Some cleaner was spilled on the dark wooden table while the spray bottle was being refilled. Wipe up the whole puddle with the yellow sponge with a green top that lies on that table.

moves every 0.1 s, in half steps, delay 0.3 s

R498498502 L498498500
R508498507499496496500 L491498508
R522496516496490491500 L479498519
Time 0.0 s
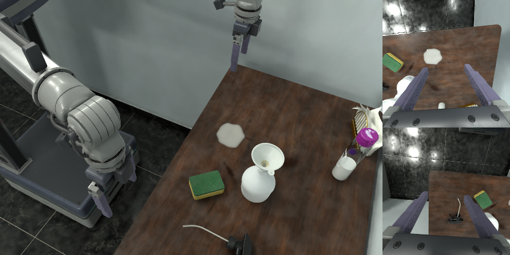C552 R467653324500600500544500590080e448591340 L540653435500600500544500590080e517591446

R539496529492484483500 L464498532500498500500
R551492540491478477500 L449498541500496500500
R559490547490476473500 L443498547500496500500
R565486547492474471500 L437498550500496500500
R566484549494472471500 L437498552500496500500
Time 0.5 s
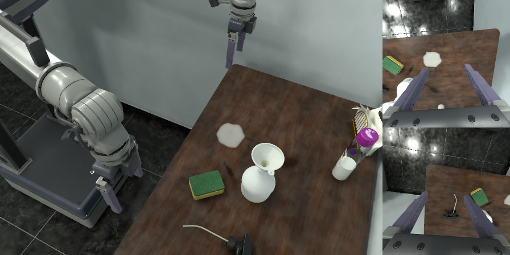C552 R474653328509600497535500594080e448591346 L534653440500600500542500591080e512591450

R568480553494470471500 L436498553500496500500
R568476553495470468500 L439498552500496500500
R569472555497472468500 L444498547
R567470553499472467500 L453498539500498500500
R569468555500472469500 L462498531500498500500
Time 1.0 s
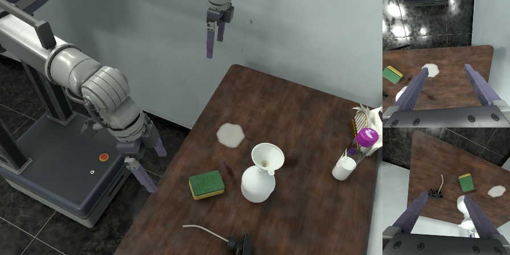C552 R490650340534594496512500599080e449591357 L520653452500600500540500592080e496591462

R569464555502472469500 L476498520
R567462555504472469500 L488498511
R562460552504472471500
R558460551504474472500
R548464543505478476500 L500498500
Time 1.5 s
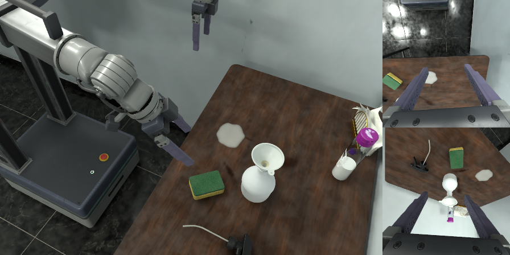C552 R506642353556583506489500599080e451591363 L512653458500600500538500592080e489591468

R538470535504484481500
R525478523503488487500
hold
hold
hold
